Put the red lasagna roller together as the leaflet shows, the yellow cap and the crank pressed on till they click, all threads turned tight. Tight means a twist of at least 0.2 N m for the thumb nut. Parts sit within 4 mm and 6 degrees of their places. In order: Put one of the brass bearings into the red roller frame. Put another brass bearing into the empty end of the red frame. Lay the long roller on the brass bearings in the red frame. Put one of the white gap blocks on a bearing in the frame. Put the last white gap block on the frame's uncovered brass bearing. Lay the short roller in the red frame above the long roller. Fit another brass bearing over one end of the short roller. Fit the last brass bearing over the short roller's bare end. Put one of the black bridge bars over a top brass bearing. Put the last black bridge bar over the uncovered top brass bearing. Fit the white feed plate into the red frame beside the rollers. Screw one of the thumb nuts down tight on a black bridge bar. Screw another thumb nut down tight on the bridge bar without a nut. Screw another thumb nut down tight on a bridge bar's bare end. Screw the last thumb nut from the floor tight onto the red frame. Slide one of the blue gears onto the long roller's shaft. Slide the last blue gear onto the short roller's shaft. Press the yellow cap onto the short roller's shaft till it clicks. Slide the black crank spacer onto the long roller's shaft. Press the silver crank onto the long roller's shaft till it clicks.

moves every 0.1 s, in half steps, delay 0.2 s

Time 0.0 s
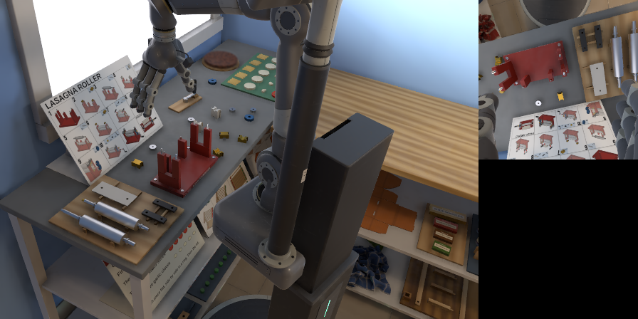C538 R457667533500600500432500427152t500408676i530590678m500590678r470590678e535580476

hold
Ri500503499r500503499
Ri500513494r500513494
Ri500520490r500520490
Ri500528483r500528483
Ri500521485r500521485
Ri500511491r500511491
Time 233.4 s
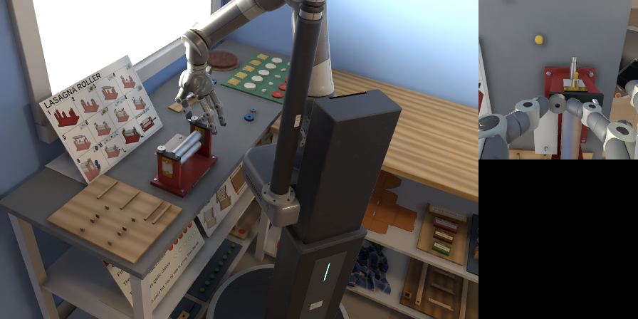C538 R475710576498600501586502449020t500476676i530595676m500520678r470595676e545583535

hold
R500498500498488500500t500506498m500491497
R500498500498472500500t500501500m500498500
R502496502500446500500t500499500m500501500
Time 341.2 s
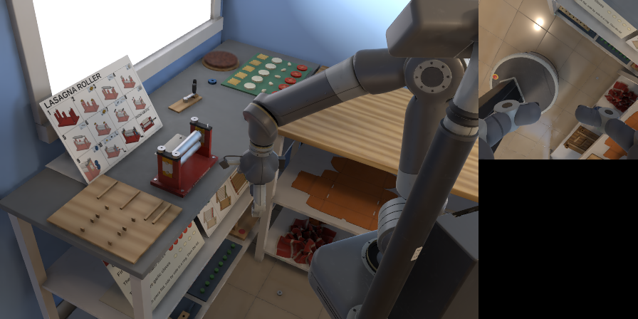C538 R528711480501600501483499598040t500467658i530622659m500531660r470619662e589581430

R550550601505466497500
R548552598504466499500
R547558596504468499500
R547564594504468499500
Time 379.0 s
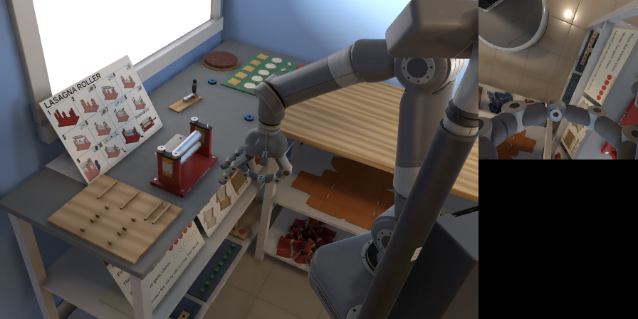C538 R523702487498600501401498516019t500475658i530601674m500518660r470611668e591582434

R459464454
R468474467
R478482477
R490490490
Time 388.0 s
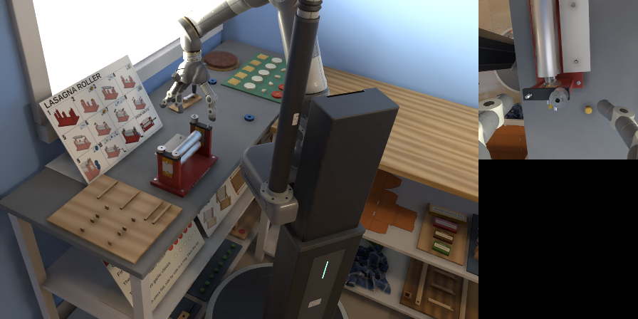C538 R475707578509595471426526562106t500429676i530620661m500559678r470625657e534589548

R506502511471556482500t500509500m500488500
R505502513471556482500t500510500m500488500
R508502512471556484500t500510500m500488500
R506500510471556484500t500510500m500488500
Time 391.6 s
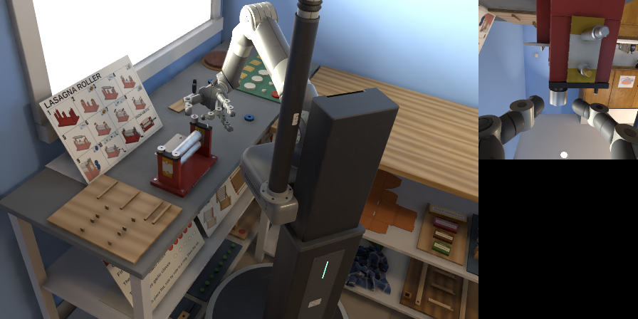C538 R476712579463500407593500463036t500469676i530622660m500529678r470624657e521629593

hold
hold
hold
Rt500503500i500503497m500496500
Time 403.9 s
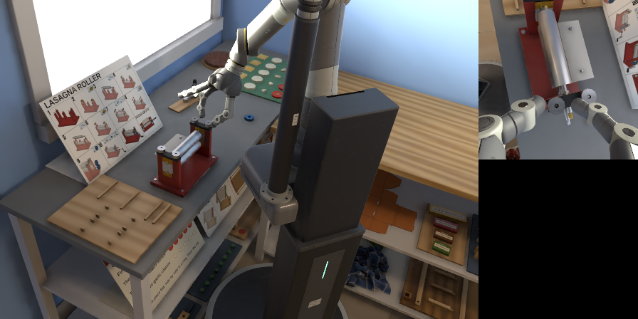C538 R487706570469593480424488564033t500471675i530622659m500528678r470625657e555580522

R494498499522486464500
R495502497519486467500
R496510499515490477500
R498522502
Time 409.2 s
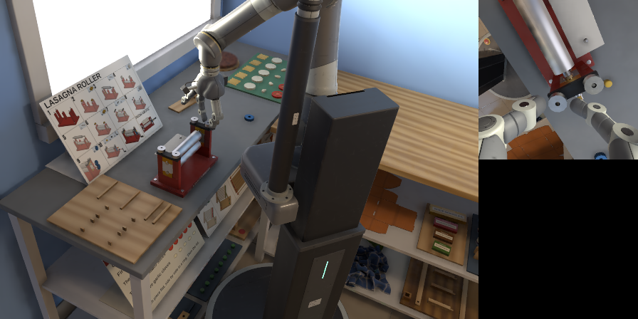C538 R487710570501600499431502572031t500472676i530625657m500526678r470624657e556581534

R500500500498400500500
R502500498498400500500
R502500498500398500500e512504511
R500500498500396500500
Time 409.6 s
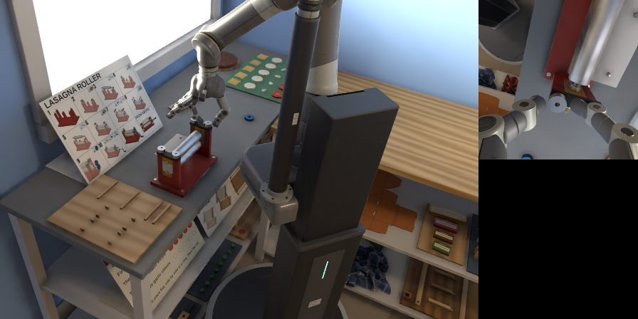C538 R487710570502600500400502491031t500472676i530625657m500526678r470624658e557581537

R500498500500396500500e521506527
R502498500500394500500
R502500498500394500500
R502500498500394500500
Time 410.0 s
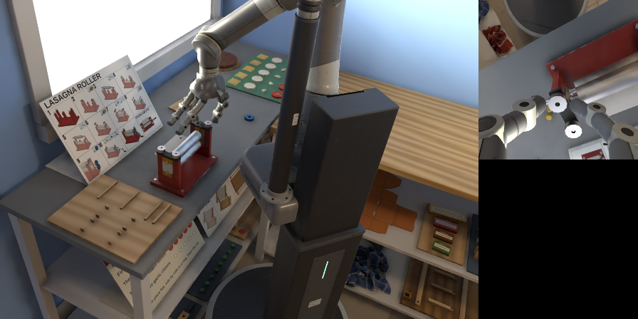C538 R487709570501600502439502421031t500472676i530625657m500526678r470624658e562583543

R500502500500394500500
R502506500500396500500
R502506500500412500500
R500504500500454498500
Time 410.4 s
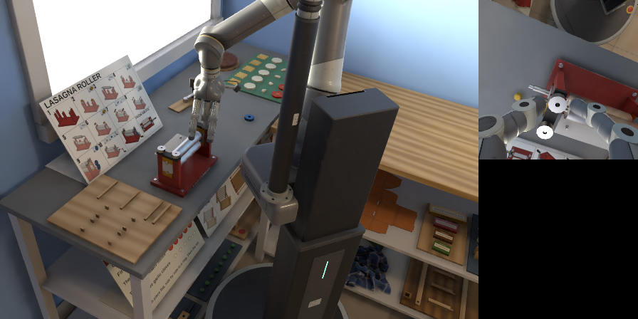C538 R487710570500600502507502400031t500472676i530625657m500526678r470624658e570588557

hold
hold
hold
Rt500506500m500494500
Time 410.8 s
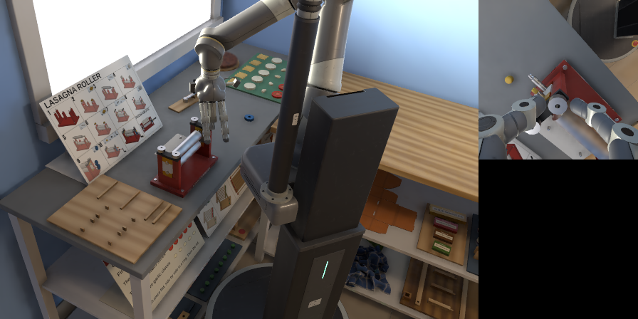C538 R487710570500600502527502404031t500472676i530625657m500526678r470624658e571590561

R500500498500504500500
R500500498500512500500t500506500m500494500
R500498500500522500500t500501500m500494500
R500500500500556500500t500502499m500498499
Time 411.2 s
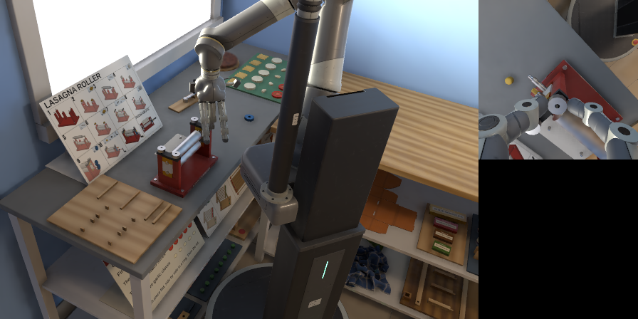C538 R487710570500600502520502402022t500475677i530625657m500521679r470624658e570589560

R500500500502592500500t500506498i500498502m500494497r500499500
R498500500502606500500t500509497i500493506m500489496r500496504
R500500500500608502500t500511496i500493506m500486495r500492507
R500498500500606502500i500492506r500492507
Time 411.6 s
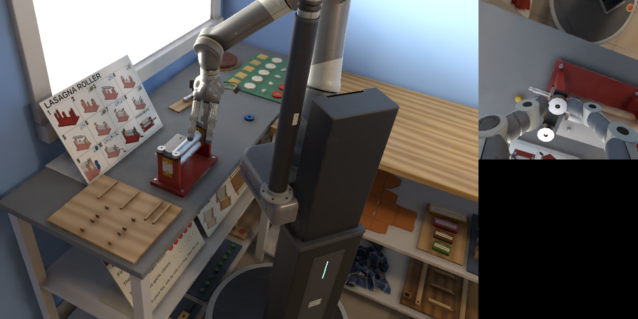C538 R487711570501600503463503407021t500476676i530623659m500520678r470621661e565585550

R500498500500606500500i500492506r500491506
R500498502500608500500i500492506r500493505
R500498502500608500500i500492505r500496503
R500498502500604500500t500509497i500492505
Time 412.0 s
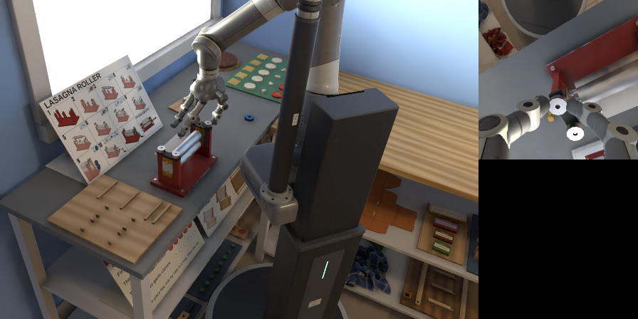C538 R487711570502600501403503476020t500477676i530612667m500520678r470607671e558582539

R500498502500602500500i500492505
R502498502500602500500i500492505
R502498500502602500500i500493504
R502498500502602500500
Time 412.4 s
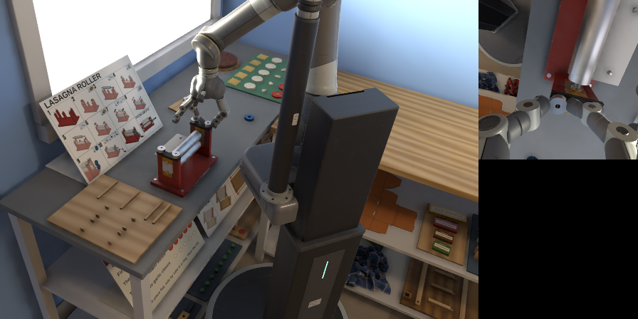C538 R487711570502600499410503544020t500477676i530603673m500520678r470608670e556582536

R502498500500602500500
R502498502500602502500
R502498500500602502500i500498501m500486495r500499500
R502498500500600500500
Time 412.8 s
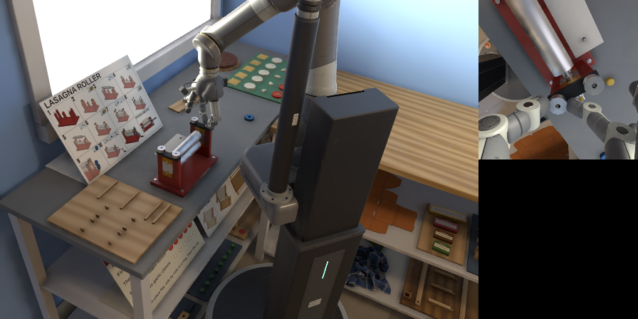C538 R487711570501600498469502595020t500477676i530599675m500520678r470608670e555581533

R502498500500598500500
R502498500500598500500r500495503
R502498498500598500500i500499500r500493504
R502498498500598500500
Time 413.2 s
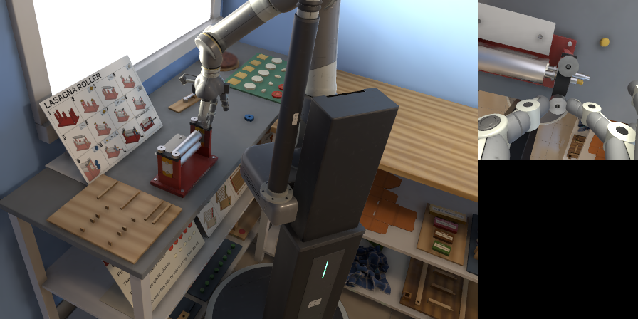C538 R487711570499600498544502590020t500477676i530597676m500520678r470606671e554581531

R502498498500596500500
R502498498500594500500i500498500r500498501
R502498498500592500500
R502498498500592500500
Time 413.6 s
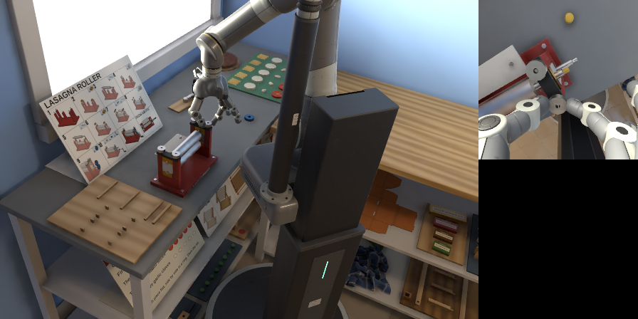C538 R487711570498600499594502535020t500477676i530596676m500520678r470600674e554581529

R502498498500568500500
R500498498502530500500r500498501
hold
hold
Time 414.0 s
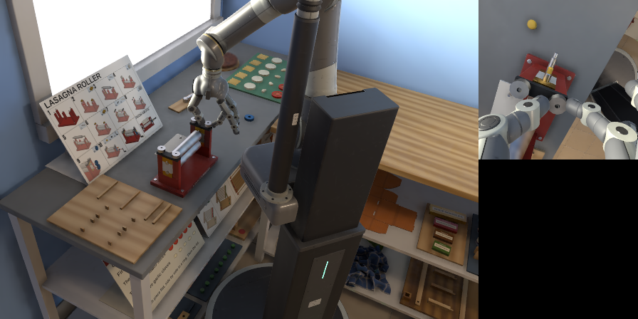C538 R487711570498600500599502487020t500476676i530594676m500519678r470599675e554581528

R502498500500496500500m500488495
R502496500500488500500t500504499m500494498
R500496500500474500500t500499500m500501500r500501500
R500494500500446500500t500498500m500502500
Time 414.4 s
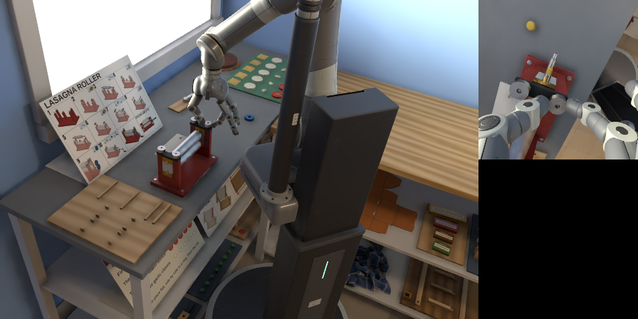C538 R487710570498600501600502493020t500476676i530594676m500519678r470598675e554581527

R500494500500420500500t500497500m500503500
R500496502498410500500t500496500m500504500r500499500
R500498502498408500500t500496500i500502499m500505500r500501499
R502500502500406500500t500498500i500506498m500503500r500504497
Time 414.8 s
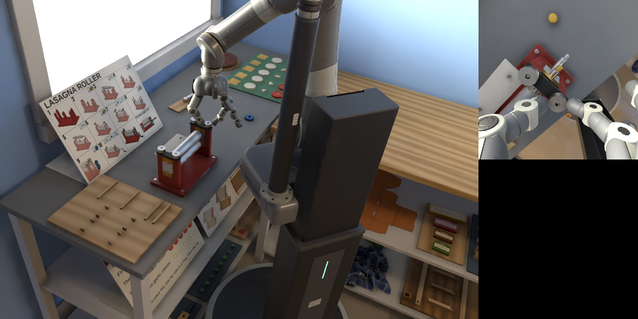C538 R487709570498600499586502551028t500473676i530594676m500523678r470598675e554581528

R500500500500404500500i500517491r500514491e503500513
R498500500500402500500i500520489r500516490
R500500502500402500500i500518488r500516489
R498500500500402500500i500513490r500513490
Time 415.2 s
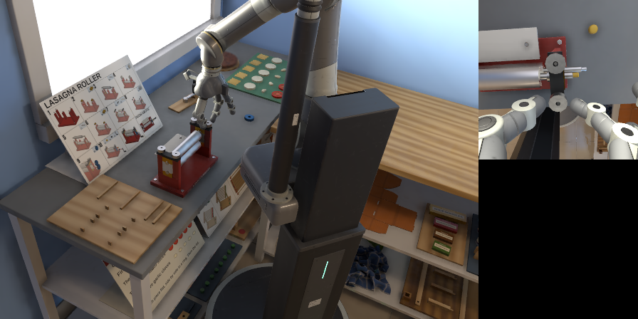C538 R487710570499600498537502593031t500471676i530610669m500526678r470610668e555581530

R498500498500402500500i500509493r500509493
R500500500500402500500i500506495r500506495
R500500500500400498500
R500498500500398498500e505502515
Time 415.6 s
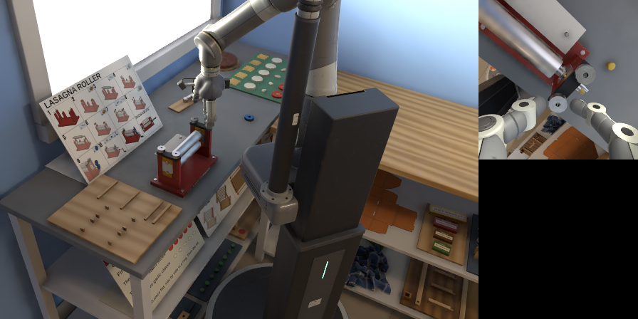C538 R487710570500600498462502593031t500471676i530624658m500526678r470624657e555581532

R498500500500398500500r500502498
R500500500500398500500
R501500496498398500500
R500500498500398498500
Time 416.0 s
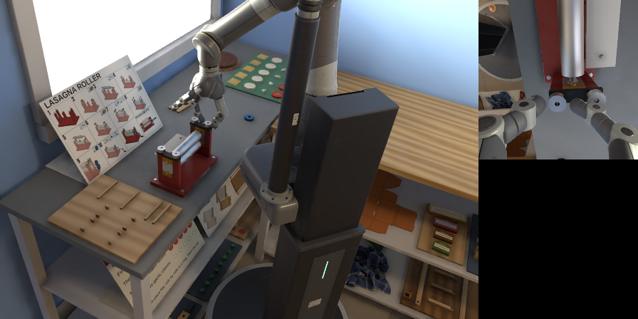C538 R487710570502600500407502537031t500471676i530624657m500526678r470622659e555581534

R502500500500398500500
R502500498500400500500e507500506
R500498498500402500500
R500498500500400500500
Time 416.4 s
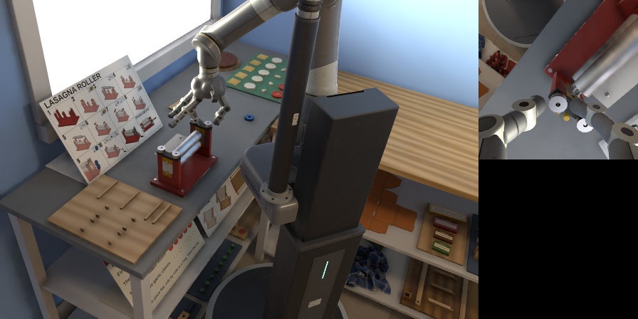C538 R487710570502600501408502460031t500471676i530624657m500526678r470622659e557581535

R500500500500398500500
R502500498500396498500e521504527
R502502500500394498500
R502504500500394500500
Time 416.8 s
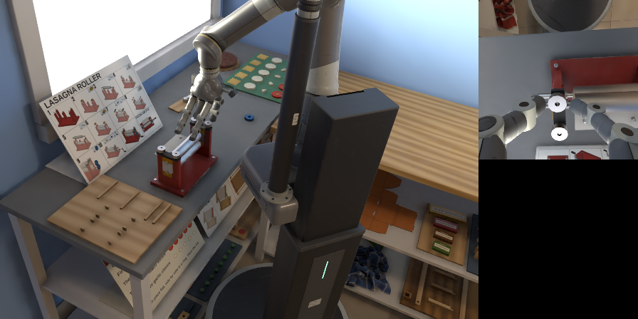C538 R487710569501600502474503403031t500471676i530624657m500526678r470622659e560582538

R502506500500404500500
R502504500500444500500
R500502500500484500500
hold
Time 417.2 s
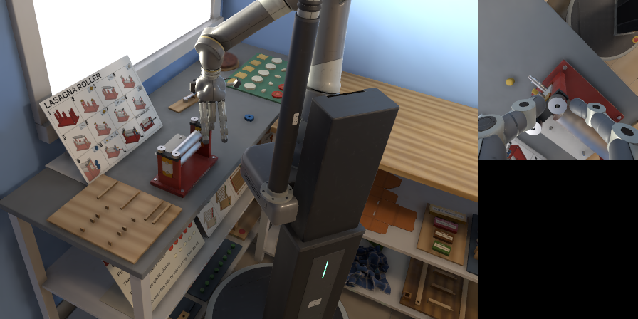C538 R487710570499600502530502405031t500471676i530624657m500526678r470622659e566585550

hold
Rt500506500m500495500
R500500500500504500500
R498500500500512500500t500506500m500495500
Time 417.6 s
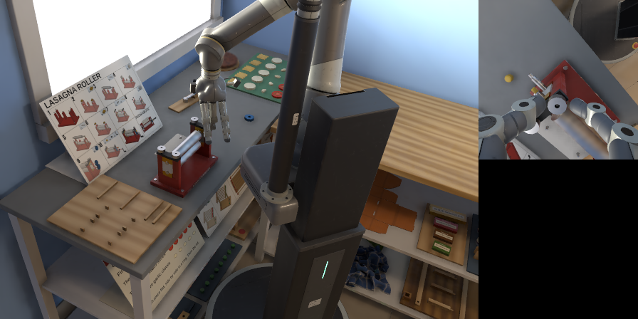C538 R487711570499600502530503405029t500472676i530624657m500525678r470622659e566585550

R498500500500524500500t500501500m500494500
R500500498500556500500t500503499m500497499
R500500498500590500500t500506498i500497502m500493497r500501499
R498500500500604500500t500510496i500493506m500489495r500497503
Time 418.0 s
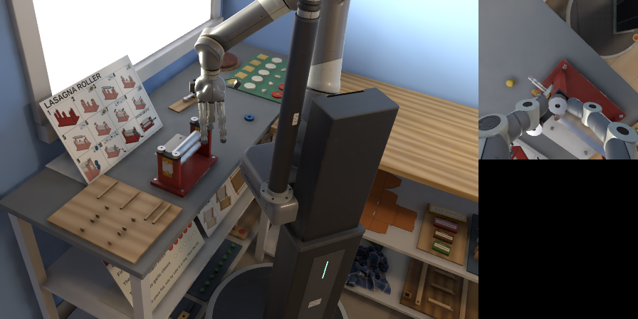C538 R487711570500600502506502400021t500475677i530624657m500520679r470622659e564583546

R498498502500608500500t500511496i500492506m500488495r500493506
R500498502500606500500i500492506m500488496r500491507
R500498500500602500500i500492506r500491507
R498498502500602500500i500492505r500493505
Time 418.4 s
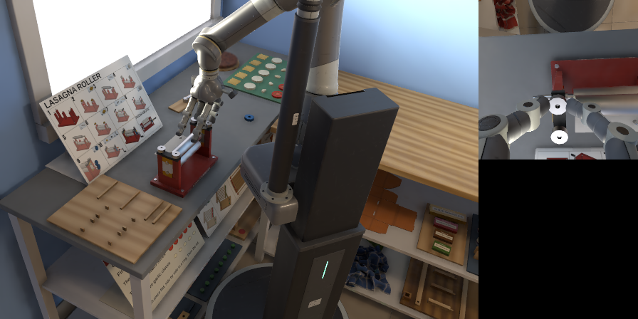C538 R487711570502600502431503428019t500477676i530616664m500519678r470616665e557582537

R500498502500602500500i500492505
R500498502502602500500i500492505r500497502
R500498502502602500500i500492505r500497502
R500498502500602500500i500492505
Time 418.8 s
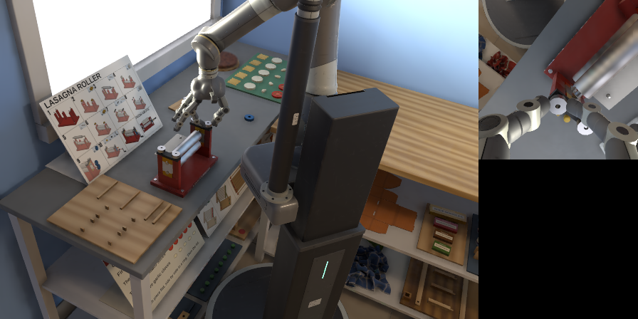C538 R487711570503600500400503509019t500477676i530605671m500520678r470609670e555581536

R500498502500602502500i500491504
R502498500500602500500
R502498500500602500500
R502498502500600500500
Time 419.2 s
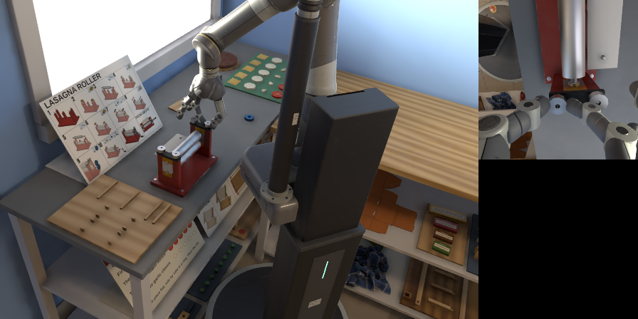C538 R487711570502600498429502571019t500477676i530596675m500520678r470607671e554581534

R502498500500598500500
R502498500500598500500
R502498500500598500500
R502498500500598500500
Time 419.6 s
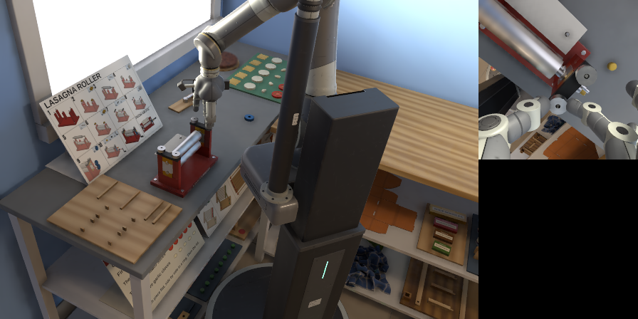C538 R487711570500600498499502600019t500477676i530595676m500520678r470607671e554581532

R502498500500598500500
R502498498500598500500
R502498498502596500500
R502498498500594500500
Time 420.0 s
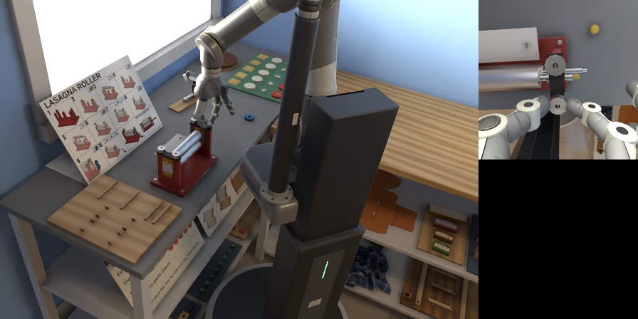C538 R487711570499600498568502573019t500477676i530595676m500520678r470607671e554581530

R502498498500592500500
R502498498500592500500
R502498498500578500500
R500498498500542500500
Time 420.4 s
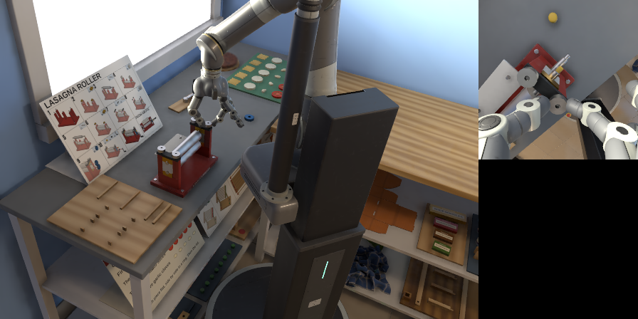C538 R487711570498600500600502509019t500477676i530595676m500520678r470607671e554580528

hold
hold
R502496498500488500500t500508498i500499501m500489496
R502496500500472500500t500503499i500500501m500495498
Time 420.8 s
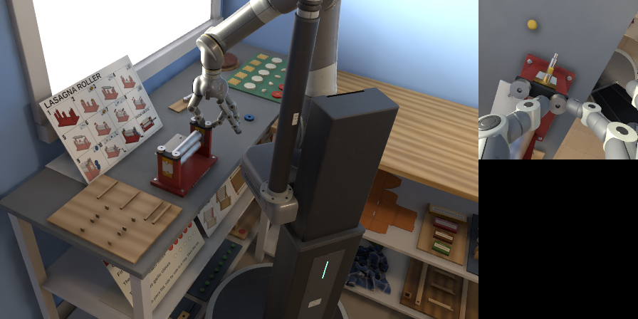C538 R487711570498600500600502491019t500477676i530595676m500520678r470607671e554580528

R500494500500444500500t500499500i500500499m500501500
R500492500500420500500t500498500i500500499m500502500
R500494500500410500500t500497500m500503500
R500498500500406500500t500496500i500501500m500504500
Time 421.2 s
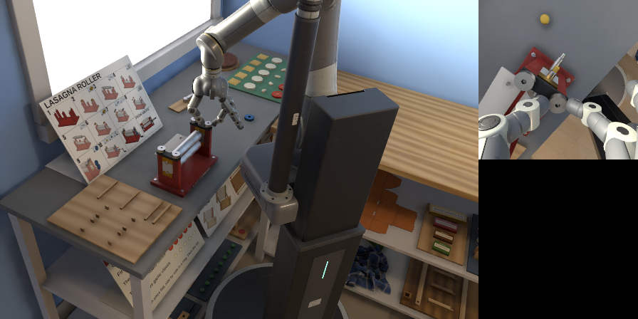C538 R487710570498600499592502538023t500475676i530595675m500522678r470607671e554580528

R500500502500406500500i500513494m500504500r500507495
R500500502500404500500i500517491r500510493
R500500500498402500500i500521488r500510493
R500500500498402500500i500517488r500509493e503502517
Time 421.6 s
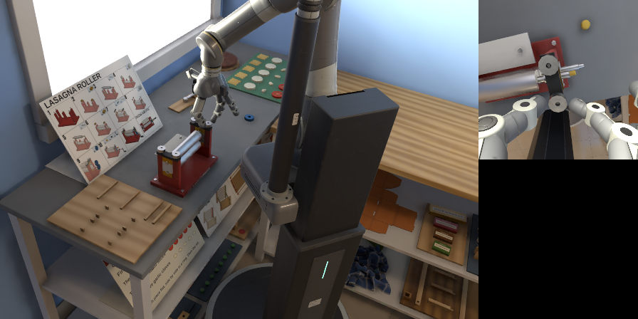C538 R487710570499600499551502586030t500472676i530605671m500526678r470612667e554581529

R498500500500402500500i500511491r500506495
R500498502500400500500r500505496
R498498498500402500500r500505496
R498500500500402500500i500505496r500504496
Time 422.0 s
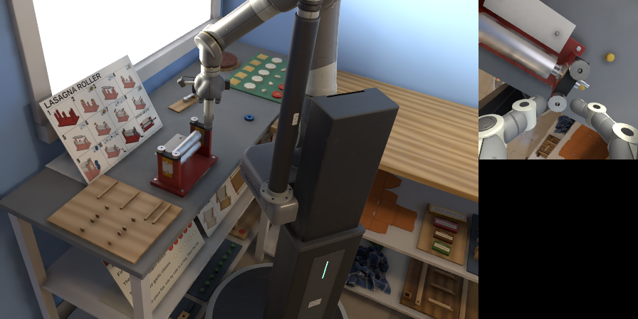C538 R487709570501600498477502597031t500472676i530618663m500526678r470620661e554581531

R500500500500402500500r500503497
R500500500500402500500r500504497
R500500498500402500500i500504496
R500500498500402498500r500503497e506502510
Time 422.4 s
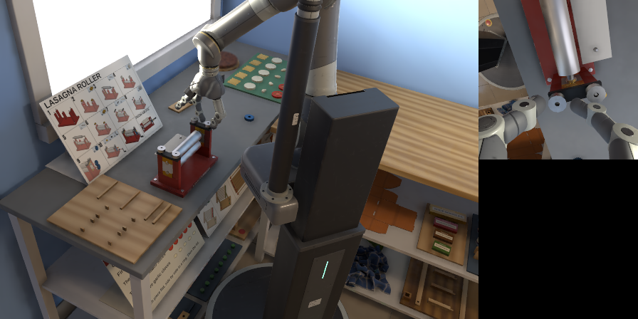C538 R486709570502600499416502554031t500472676i530622659m500526678r470622660e554581532

R500500498500402498500r500501499
R502500500500404500500i500504496
R500500498500404500500i500503497
R500500498500402500500
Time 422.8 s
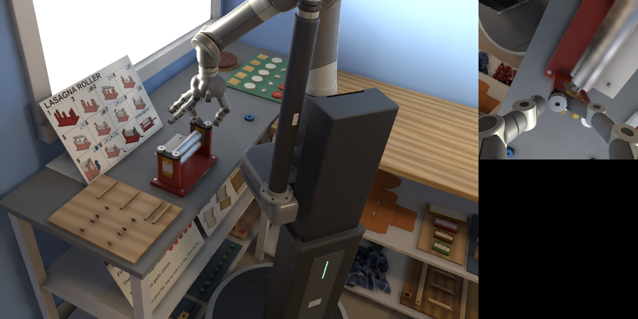C538 R487710570502600501402502481031t500472676i530621660m500526678r470625657e555581533

R500500500500404500500
R502498500500406500500i500503497
R502498498500406500500
R500500498500406500500i500503497e505498503
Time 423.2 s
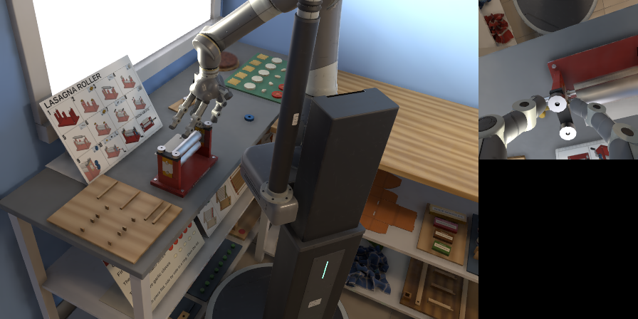C538 R487709570501600502449502414031t500472676i530619662m500526678r470625657e556581531

R502502500500406498500i500503497
R502506502500406500500i500503497
R502506500500414500500i500503497
R500504500500448500500i500503497
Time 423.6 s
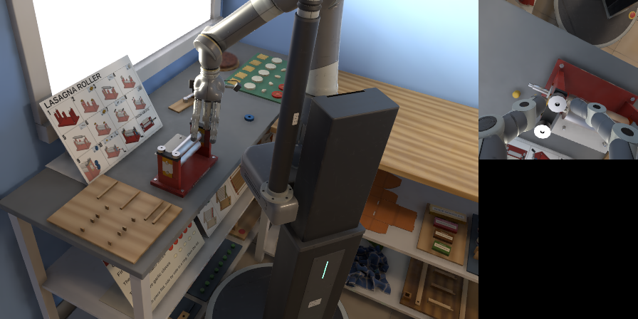C538 R487710570500600502511502401031t500472676i530618663m500526678r470625657e557581533

R500500500
Ri500505496
Ri500506495
Rt500506500i500509492m500494500
